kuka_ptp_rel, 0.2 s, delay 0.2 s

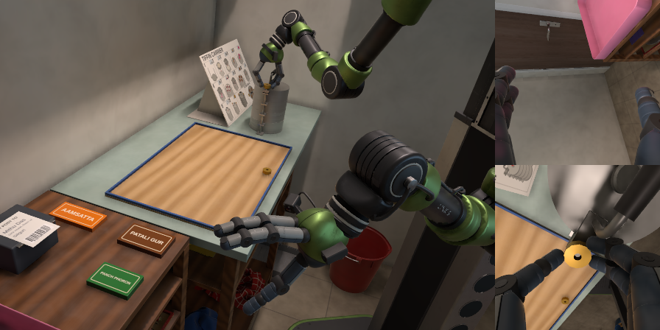R joints 77 24 90 41 -103 112, 268 -717 211, 0 0 -100, -100 -9 0, 24, tips 0 -23 143, 12 18 145, -12 19 146. L joints 11 -6 129 0 -92 0, 565 316 294, 92 19 -34, -33 -6 -94, 126, tips 0 75 145, 12 -74 147, -12 -74 147. Torso joints 718. Base. Camera 672 670 663, -22 -84 -49, -97 19 12

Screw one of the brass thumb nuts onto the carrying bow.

R: PTP_REL {A1 -0.55, A2 -2.47, A3 3.82, A4 -4.77, A5 7.70, A6 12.23}
R: GRIP(5.2)
R: SET_thumb({thumb_x 0.0, thumb_y 6.5, thumb_z -3.9})
R: SET_index({index_x 0.0, index_y -5.4, index_z -2.1})
R: SET_middle({middle_x 0.0, middle_y -5.3, middle_z -2.0})
